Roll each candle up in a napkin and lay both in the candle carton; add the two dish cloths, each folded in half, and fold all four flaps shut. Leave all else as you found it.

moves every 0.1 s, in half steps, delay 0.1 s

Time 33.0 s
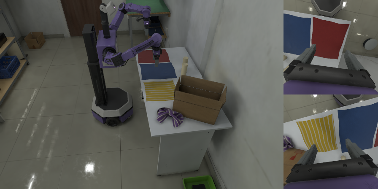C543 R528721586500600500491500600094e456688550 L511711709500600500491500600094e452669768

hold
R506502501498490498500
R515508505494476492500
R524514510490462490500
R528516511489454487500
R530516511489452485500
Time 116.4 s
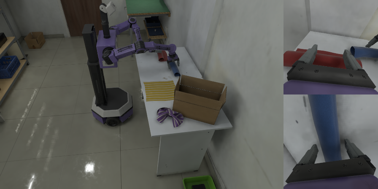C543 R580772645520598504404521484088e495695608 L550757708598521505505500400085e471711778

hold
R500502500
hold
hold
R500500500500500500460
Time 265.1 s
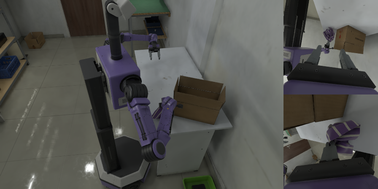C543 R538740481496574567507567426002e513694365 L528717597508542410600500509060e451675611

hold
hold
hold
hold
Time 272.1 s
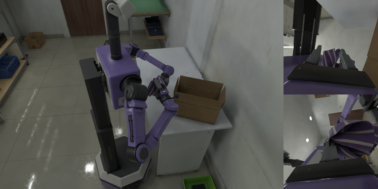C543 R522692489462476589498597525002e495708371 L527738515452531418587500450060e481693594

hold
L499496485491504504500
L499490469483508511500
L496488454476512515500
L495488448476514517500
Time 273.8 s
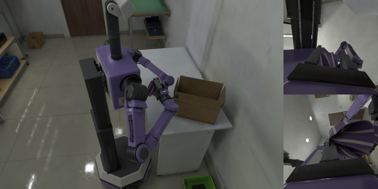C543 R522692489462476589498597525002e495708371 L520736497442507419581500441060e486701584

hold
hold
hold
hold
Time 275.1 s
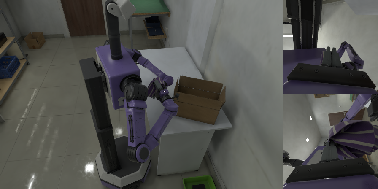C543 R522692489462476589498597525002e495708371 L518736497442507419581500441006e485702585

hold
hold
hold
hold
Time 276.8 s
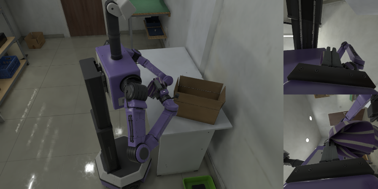C543 R522692489462476589498597525002e495708371 L518736497442507419581500441006e485702585

hold
hold
hold
hold
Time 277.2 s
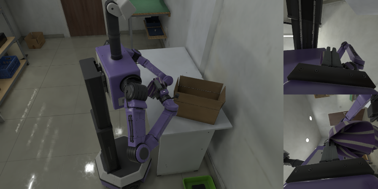C543 R522692489462476589498597525002e495708371 L518736497442507419581500441006e485702585

hold
hold
hold
hold
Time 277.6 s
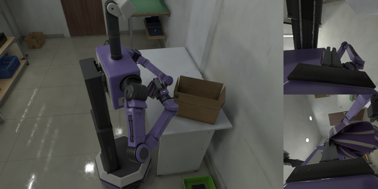C543 R522692489462476589498597525002e495708371 L518736497442507419581500441006e485702585

hold
hold
hold
hold
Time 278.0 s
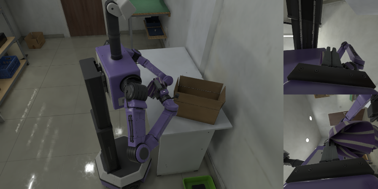C543 R522692489462476589498597525002e495708371 L518736497442507419581500441006e485702585

hold
hold
hold
hold
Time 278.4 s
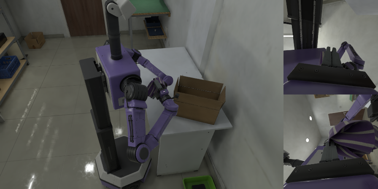C543 R522692489462476589498597525002e495708371 L518736497442507419581500441006e485702585

hold
hold
hold
hold
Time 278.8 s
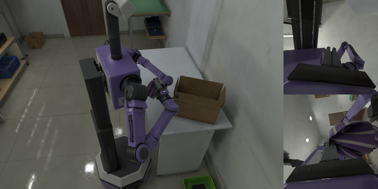C543 R522692489462476589498597525002e495708371 L518736497442507419581500441006e485702585

hold
hold
hold
hold
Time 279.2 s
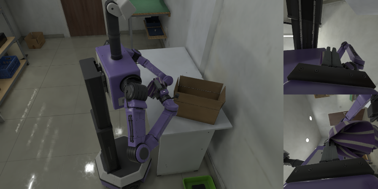C543 R522692489462476589498597525002e495708371 L518736497442507419581500441006e485702585

hold
hold
hold
hold
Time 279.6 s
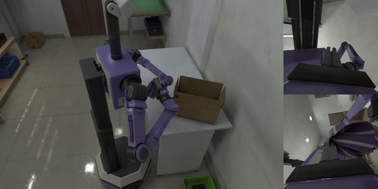C543 R522692489462476589498597525002e495708371 L518736497442507419581500441006e485702585

hold
hold
hold
hold
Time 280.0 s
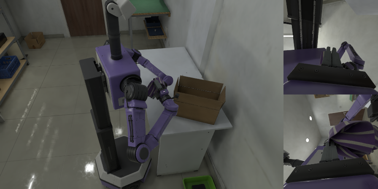C543 R522692489462476589498597525002e495708371 L518736497442507419581500441006e485702585

hold
hold
hold
hold
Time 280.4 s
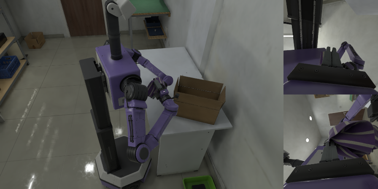C543 R522692489462476589498597525002e495708371 L518736497442507419581500441006e485702585

hold
hold
hold
hold
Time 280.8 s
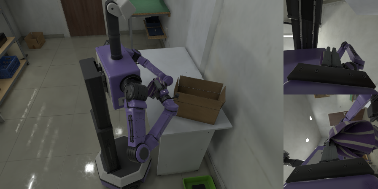C543 R522692489462476589498597525002e495708371 L518736497442507419581500441006e485702585

L500488518512492494500
L502476537523484489500
L506464557532476485500
L505460561535472481500
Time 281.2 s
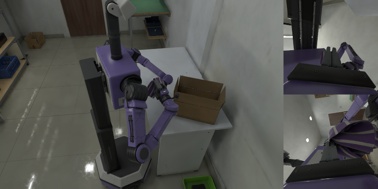C543 R522692489462476589498597525002e495708371 L518735499444512418583501444006e483700588

L507456561535470481500e431446570
L506456557535470481500e431446562
L506454553535472481500e432446554
L505454550535472483500
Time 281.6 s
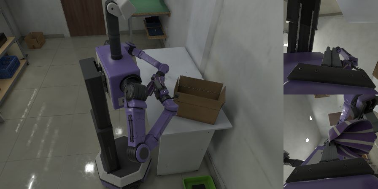C543 R522692489462476589498597525002e495708371 L518728509460533415591502458006e472691600

L506452546538472486500
L504450544539474490500
L505448542541474493500
L503446542542476495500
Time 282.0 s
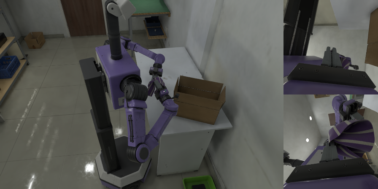C543 R522692489462476589498597525002e495708371 L519721516476552418596501472006e463682607

L503444540542474497500
L501442539542476497500
L502442537542474497500
L502440535542476497500
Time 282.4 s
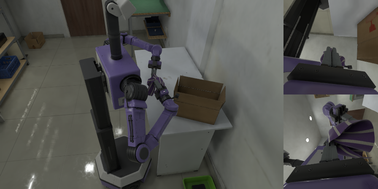C543 R522692489462476589498597525002e495708371 L520712523488570430599504486006e458673610

L503438533544474498500
L504440530542476497500
L502454519529482498500
L502474511516490500500
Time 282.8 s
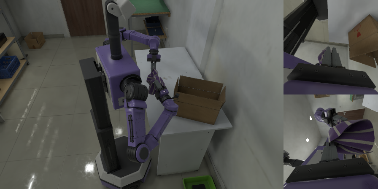C543 R522692489462476589498597525002e495708371 L520703528498585447600503501006e458665611

hold
R500500500
hold
hold
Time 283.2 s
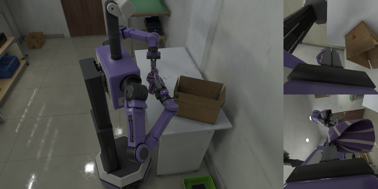C543 R522692489462476589498597525002e495708371 L520700529500588453600503506006e459663611

hold
hold
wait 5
L497500512504500499500
L494502525506498499500
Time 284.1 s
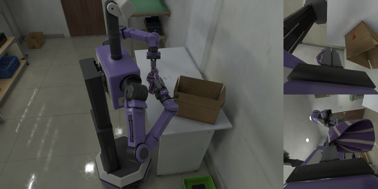C543 R522692489462476589498597525002e495708370 L520700529500588453600503506006e459663611

L494504536509498498500
L493504541509498498500
L493504541511498498500
L493504541510498500500
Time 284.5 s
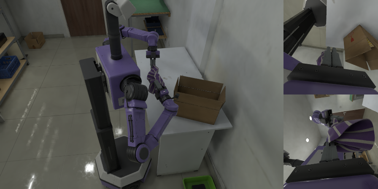C543 R522692489462476589498597525002e495708370 L519700535501590456600502507006e455662612

L493504541510498500500
L493504539510500500500
L495502530
hold
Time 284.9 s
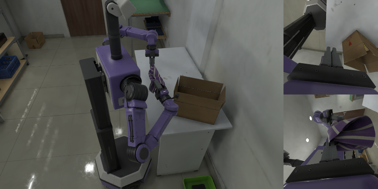C543 R522692489462476589498597525002e495708371 L518701541502592461600501507006e451661612

hold
hold
hold
L500500500
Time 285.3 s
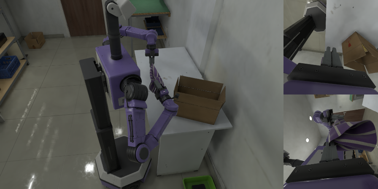C543 R522692489462476589498597525002e495708371 L518701542502593463600501507006e450661612

hold
hold
hold
hold
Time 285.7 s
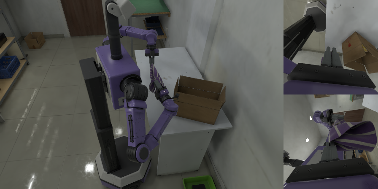C543 R522692489462476589498597525002e495708371 L518701542502593463600501507006e450661612

hold
hold
hold
hold
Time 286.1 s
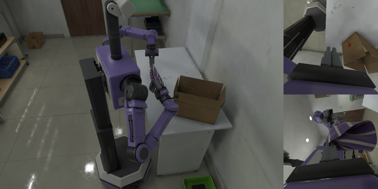C543 R522692489462476589498597525002e495708371 L518701542502593463600501507006e450661612

hold
hold
hold
hold
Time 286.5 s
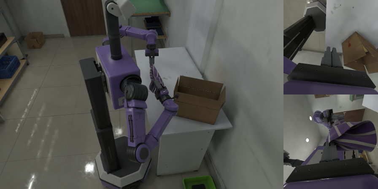C543 R522692489462476589498597525002e495708371 L518701542502593463600501507006e450661612

hold
hold
hold
hold
hold
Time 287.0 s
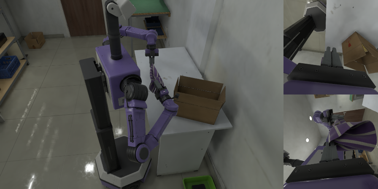C543 R522692489462476589498597525002e495708371 L518701542502593463600501507006e450661612

hold
hold
hold
hold
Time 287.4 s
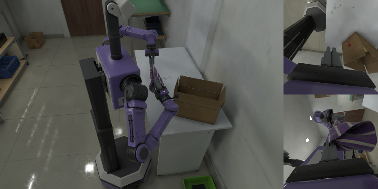C543 R522692489462476589498597525002e495708371 L518701542502593463600501507006e450661612

hold
hold
hold
hold
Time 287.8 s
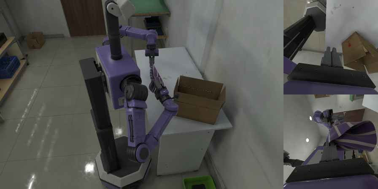C543 R522692489462476589498597525002e495708371 L518701542502593463600501507006e450661612

hold
hold
hold
hold
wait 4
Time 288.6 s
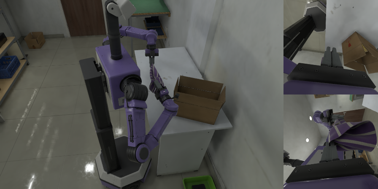C543 R522692489462476589498597525002e495708371 L518701542502593463600501507006e450661612

hold
hold
hold
hold
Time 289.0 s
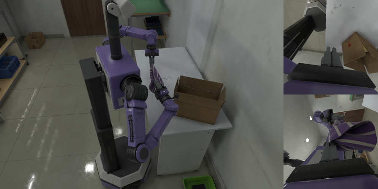C543 R522692489462476589498597525002e495708371 L518701542502593463600501507006e450661612

hold
hold
hold
hold
hold
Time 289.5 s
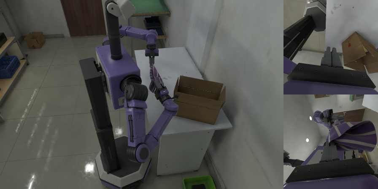C543 R522692489462476589498597525002e495708371 L518701542502593463600501507006e450661612

hold
hold
hold
hold
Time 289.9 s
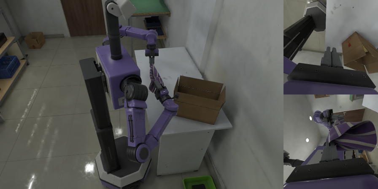C543 R522692489462476589498597525002e495708371 L518701542502593463600501507006e450661612

hold
hold
hold
hold
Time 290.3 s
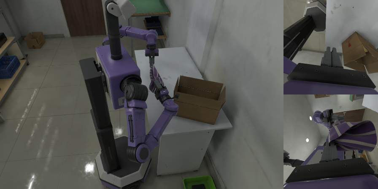C543 R522692489462476589498597525002e495708371 L518701542502593463600501507006e450661612

hold
hold
hold
hold
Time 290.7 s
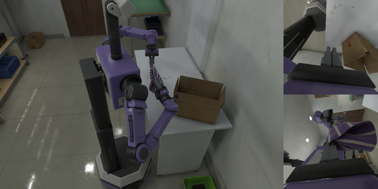C543 R522692489462476589498597525002e495708371 L518701542502593463600501507006e450661612

hold
hold
hold
hold
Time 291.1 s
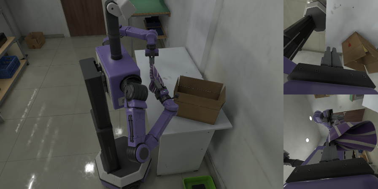C543 R522692489462476589498597525002e495708371 L518701542502593463600501507006e450661612

hold
hold
hold
hold
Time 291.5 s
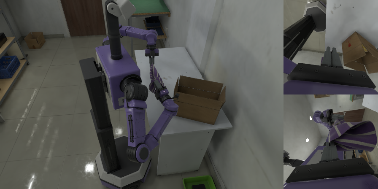C543 R522692489462476589498597525002e495708371 L518701542502593463600501507006e450661612

R500500500500500500540
R500500500500500500540
R500500500500500500540
R500500500500500500517
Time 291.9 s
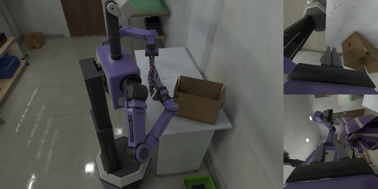C543 R522692489462476589498597525043e495708371 L518701542502593463600501507006e450661612

hold
hold
L500500500
hold
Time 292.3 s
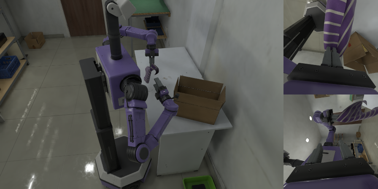C543 R522692489462476589498597525054e495708371 L518701542502593463600501507006e450661612

R504502493 L503496503502498498500
R511504480 L509488506506498499500
R519508470 L514480509513498499500
R523510460 L518474512515500499500
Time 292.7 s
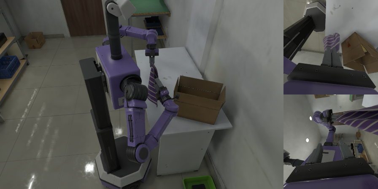C543 R523692487462476589498597525054e494707370 L519700543502593464600501508006e450660612

R526512459 L520474513516500502500
R526512459 L520474513516500502500e534486495
R526510459 L520474513516498502500e536486494
R526510459 L519472515516498500500e532484493
